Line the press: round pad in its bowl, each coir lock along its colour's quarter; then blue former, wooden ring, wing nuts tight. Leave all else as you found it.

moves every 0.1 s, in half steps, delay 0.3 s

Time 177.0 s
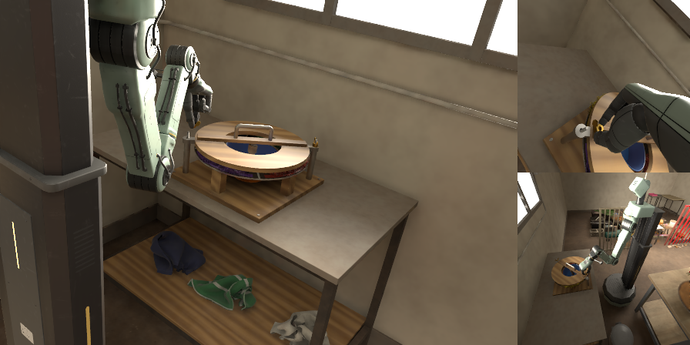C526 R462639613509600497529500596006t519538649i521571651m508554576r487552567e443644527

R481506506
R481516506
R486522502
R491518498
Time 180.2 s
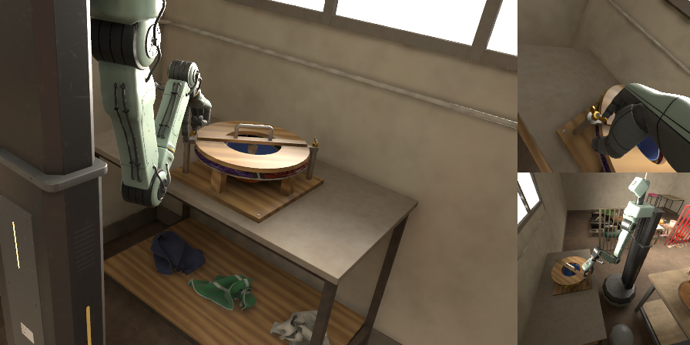C526 R460647605501600500529500596026t519525649i519589649m508550587r487548579e443649514

R456500519i501497501
R469502539t500501500i502495501
R491502548i502496501
R514502548
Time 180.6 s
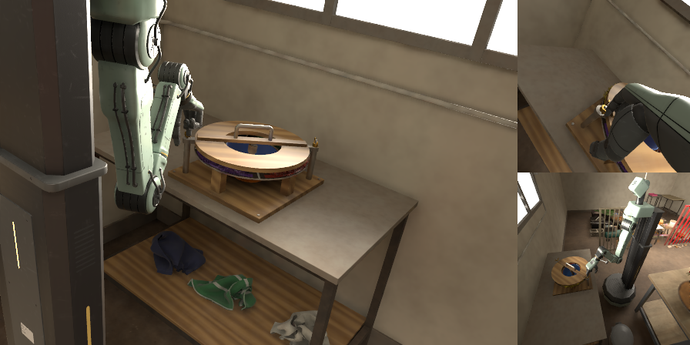C526 R454647599500600500529500596039t519518649i518600649m507552589r487548580e440650508

R536502532
R551500508
R546500482
R531500461i499502500
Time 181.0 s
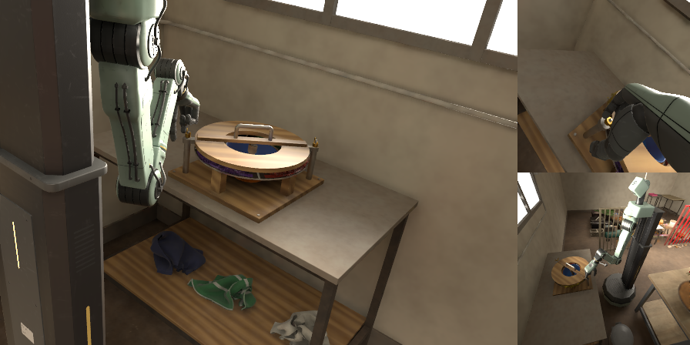C526 R451647608500600499529501596034t519519649i520592650m507552589r487548580e440648515

R506500452
R483498455i499498500
R463500473i499496500
R452502491
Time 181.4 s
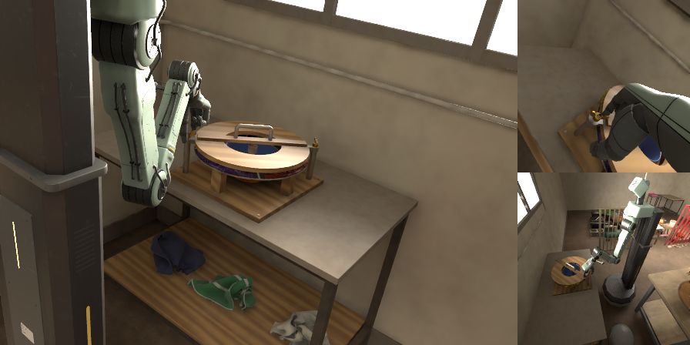C526 R460648605500600500528501596036t519519649i520596650m507552589r487549580e443649514

R455502517i500494500
R467500538i501494500
R491500548
R517502547m500500501
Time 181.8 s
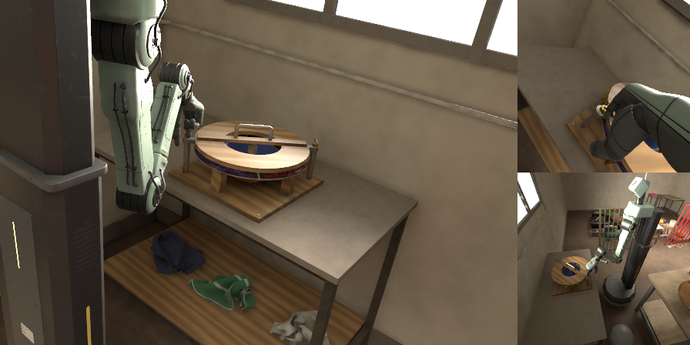C526 R454648599500600500529500596037t519519649i518596650m507552589r487549580e440650508

R537502530
R548500509i500504500
R546500482
R534500461i499504500
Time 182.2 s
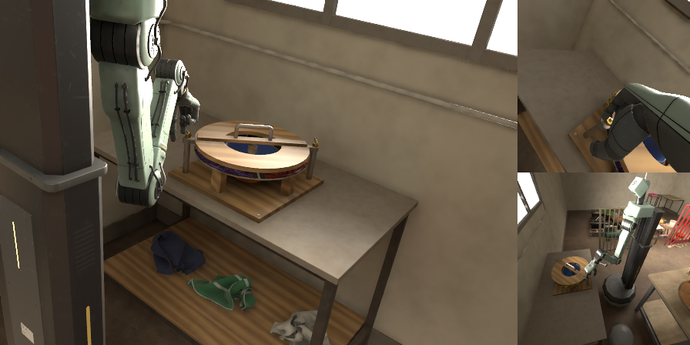C526 R451648608500600499529501596032t519519649i520588650m508552589r487549580e440649515

R509500452
R485500454
R463500470i500497499
R452500491
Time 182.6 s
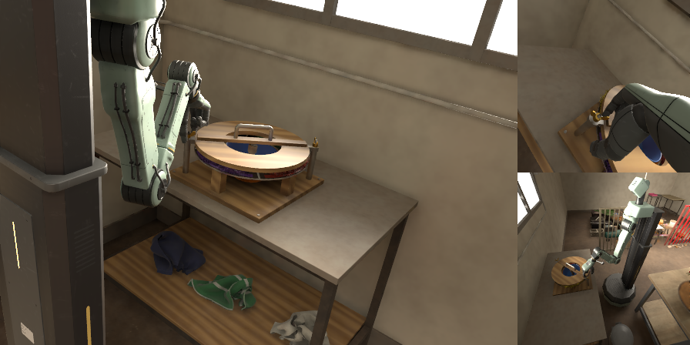C526 R460648605500600500528501596035t519519649i520594650m508552590r487549580e443649514

R456500519i501495500
R469500539i501496500
R493502547
R515502546
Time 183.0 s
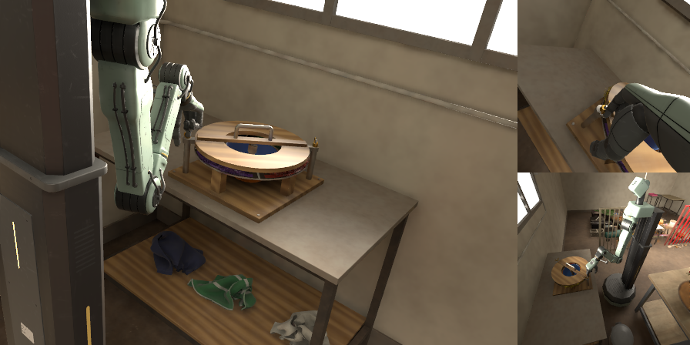C526 R454648599500600500529500596036t519519649i519595649m508552590r487549580e440650508

R537502530
R548500509i500503501
R546500482i499504501
R534500461i499504501
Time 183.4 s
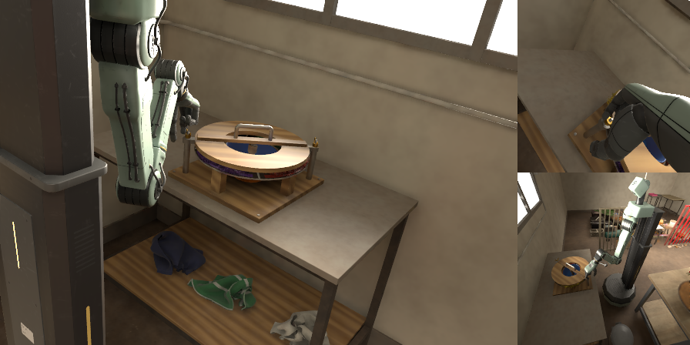C526 R451648608500600499529501596033t519519649i520589649m508552590r487549580e440649515

R509500452
R483500455
R461500471i499497500
R452500491i500495499
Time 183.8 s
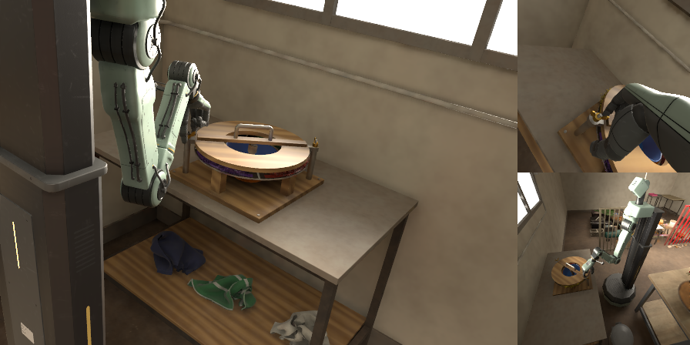C526 R460648605500600499528501596036t519519649i520595650m508552590r487549580e443649513

R457500518i501494499
R468502536
R493502547i501496500
R513502547i501499500
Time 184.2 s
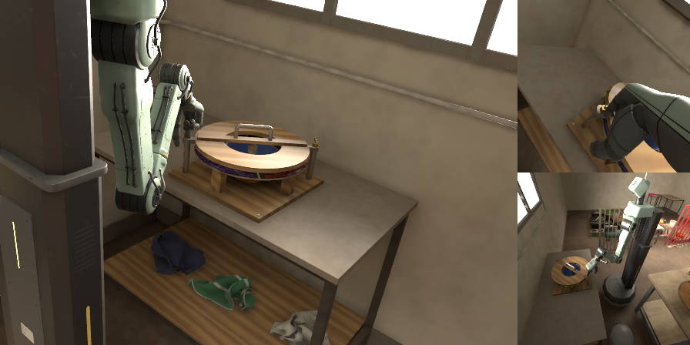C526 R454648599500600500529500596037t519519649i518597650m508552590r487549580e440650508

R515500531i500502500
Ri500504501
Ri499504501
Ri499505501
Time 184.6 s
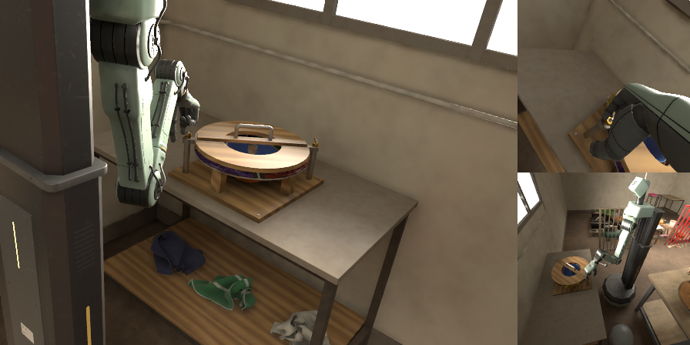C526 R451648608500600499529501596033t519519649i520588649m508552590r487549580e440649515

R504500501i499504500
R523500502
R541500498
R543500482
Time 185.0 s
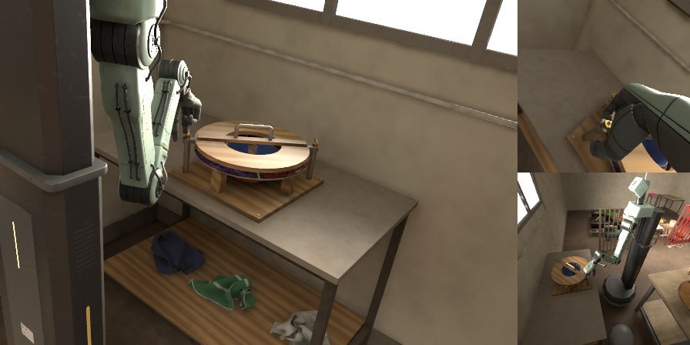C526 R452648609500600499529501596034t519519649i520592650m508552590r487549580e440648516

R533502465
R509502454
R486500455
R465500469i499497499
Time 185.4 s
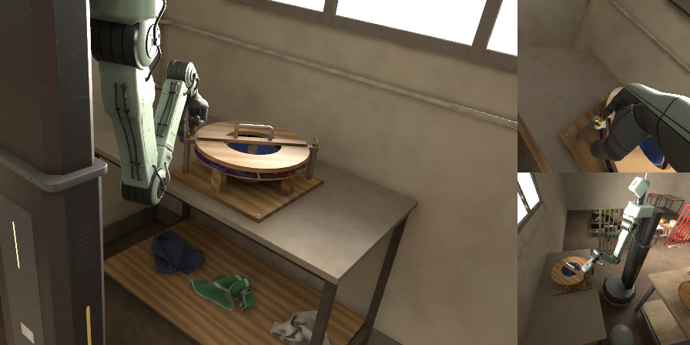C526 R458648608500600500529500596036t519519649i520595650m508552590r487549580e442648515

R454500488i500495499
R453502513
R463502533i501495500
R487500545i501495500
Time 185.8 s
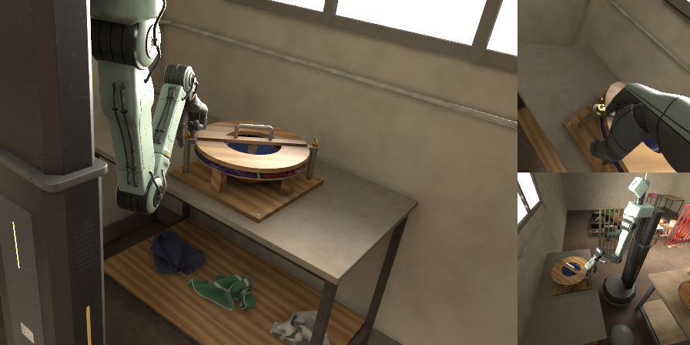C526 R457648599500600500529500596037t519519649i518598650m508552590r487549580e441650508

R509500549
R531502535i500501501
R545502516i500503501
R546500495i499504501
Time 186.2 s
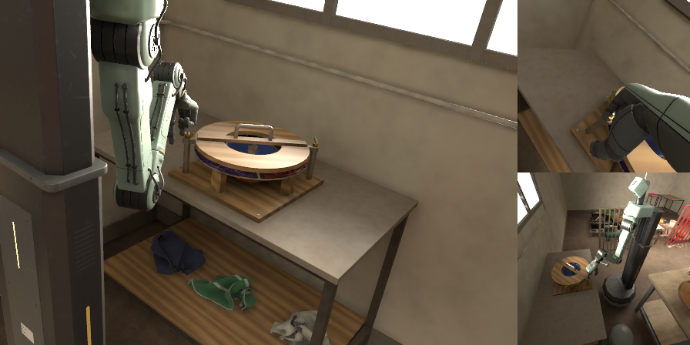C526 R450648604500600499529500596033t519519649i519590649m508552590r487549580e440649512

R538500476i499504500
R523500465i499503500
R507500460
R493502460i499499500
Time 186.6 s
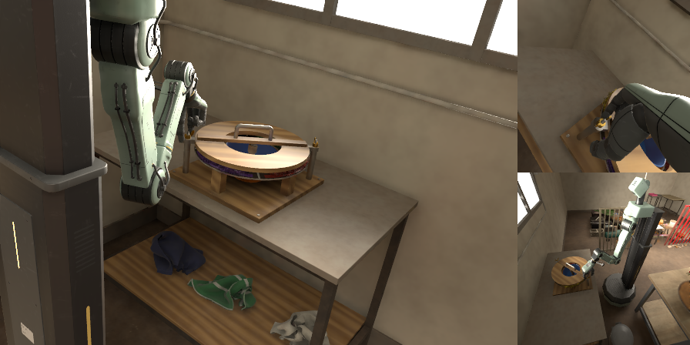C526 R457649609500600499528501596034t519519649i520591650m508552590r487549580e442648516

R481504461i499495500
R472504467i500490500
R467502478i501490500
R463504490i502487499
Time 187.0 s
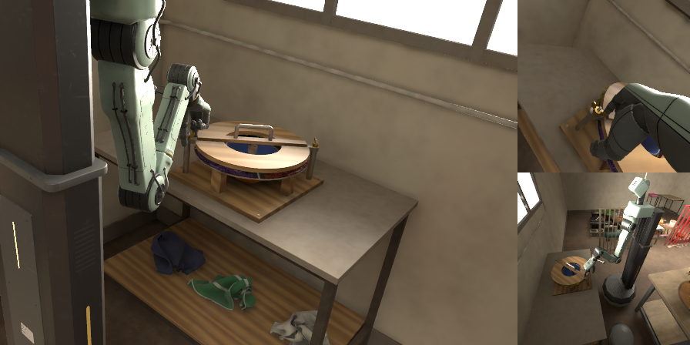C526 R459649601500600500528500596039t519519649i519602650m508552590r487549580e442650509

R461502499i503483499
R458502503i503481499
R456502509i504479499
R457502511i504477499
